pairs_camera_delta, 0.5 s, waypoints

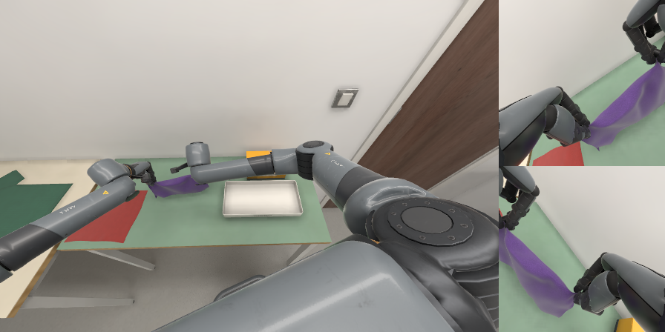R -222 17 739, 0 63 77, -41 -70 58, 0, tips 17 35 123, 24 50 125, 6 46 124, -14 43 56. L -411 63 702, 0 63 77, 16 76 -63, 0, tips 16 -35 124, 24 -49 124, 6 -50 125, -14 -43 56. Base. Camera 738, 0 -63 -78

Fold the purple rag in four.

R: position x=+22 y=-5 z=-1 rotation rx=-0.1 ry=+6.8 rz=+8.2 grip=+1 thumb thumb_x=+4 thumb_y=+28 thumb_z=-13 index index_x=-1 index_y=-18 index_z=-8 middle middle_x=+0 middle_y=-12 middle_z=-7 ring ring_x=+0 ring_y=+0 ring_z=+0 | L: position x=+15 y=-34 z=+22 rotation rx=+0.1 ry=+6.6 rz=+8.2 thumb thumb_x=+5 thumb_y=-35 thumb_z=-16 index index_x=-1 index_y=+14 index_z=-7 middle middle_x=+0 middle_y=+14 middle_z=-9 ring ring_x=+0 ring_y=+0 ring_z=+0 | base forward=+0 left=+0 turn_left=+0.0
